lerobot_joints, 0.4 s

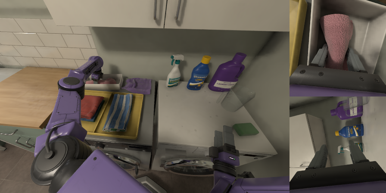R joints 125 18 21 143 -146 -136 110, 463 -133 150, 97 19 17, 17 4 -99, 59. L joints 94 61 64 32 -61 -91 -58, 487 742 24, -9 30 -95, 85 52 8, 52. Torso joints 705. Base. Head 32 46. Camera 118 43 572, 59 37 -72, 53 -85 0
{"right_j1.pos": 125.1, "right_j2.pos": 18.5, "right_j3.pos": 20.8, "right_j4.pos": 143.0, "right_j5.pos": -145.9, "right_j6.pos": -136.4, "right_j7.pos": 110.4, "right_grip.pos": 63, "left_j1.pos": 94.1, "left_j2.pos": 60.8, "left_j3.pos": 64.1, "left_j4.pos": 32.2, "left_j5.pos": -61.1, "left_j6.pos": -90.8, "left_j7.pos": -58.3, "left_grip.pos": 55, "t1.pos": 705.2, "forward.pos": 0.0, "left.pos": 0.0, "turn_left.pos": 0.0, "pan.pos": 32.0, "tilt.pos": 46.1}

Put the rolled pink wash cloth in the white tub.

{"right_j1.pos": 125.2, "right_j2.pos": 18.4, "right_j3.pos": 20.8, "right_j4.pos": 143.0, "right_j5.pos": -145.8, "right_j6.pos": -136.5, "right_j7.pos": 110.5, "right_grip.pos": 63, "left_j1.pos": 92.9, "left_j2.pos": 62.3, "left_j3.pos": 68.9, "left_j4.pos": 33.9, "left_j5.pos": -64.7, "left_j6.pos": -90.6, "left_j7.pos": -57.5, "left_grip.pos": 79, "t1.pos": 705.1, "forward.pos": 0.0, "left.pos": 0.0, "turn_left.pos": 0.0, "pan.pos": 32.0, "tilt.pos": 46.1}
